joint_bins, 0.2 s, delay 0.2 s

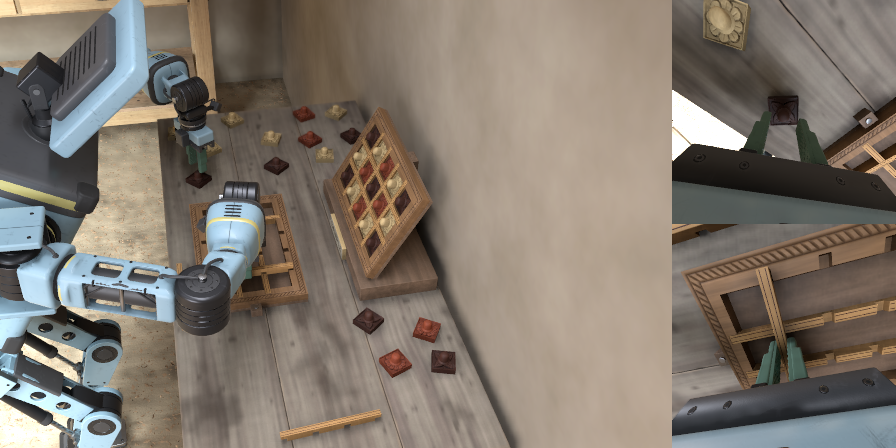R joints 118 28 -92 103 -94 87 -104, 485 -91 38, 0 -1 -100, 0 100 -1, 11. L joints 111 68 -82 127 -94 91 -93, 410 304 58, 0 0 -100, 48 -88 0, 36. Torso joints 351. Base. Camera 385 -1309 1238, 18 73 -66, 98 -22 3

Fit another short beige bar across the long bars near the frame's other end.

126 128 127 127 126 127 128 0 128 128 128 128 128 128 128 84 128 128 128 128
